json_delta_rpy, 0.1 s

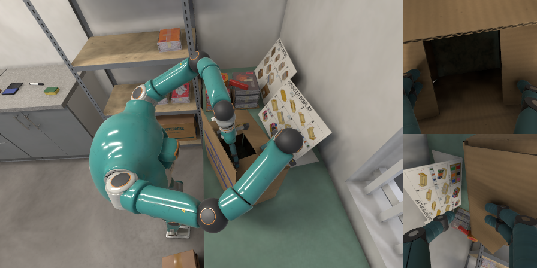R 591 -67 350, 13 55 -83, -89 -31 -34, 50, tips 0 -34 145, 12 33 146, -12 33 147. L 429 -34 289, 15 1 -99, 14 -99 1, 126, tips 0 86 138, 12 -86 138, -12 -85 138. Base. Camera 353 -531 1015, -6 63 -78, 100 -1 -9

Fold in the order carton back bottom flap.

{"right": {"position": {"x": 0.4, "y": 1.2, "z": -6.6}, "rotation": {"roll": -1.0, "pitch": 2.5, "yaw": 0.4}, "grip": 0.43}, "left": {"thumb": {"thumb_x": 0.0, "thumb_y": -0.1, "thumb_z": -0.9}, "index": {"index_x": 0.0, "index_y": -1.1, "index_z": -1.0}}}
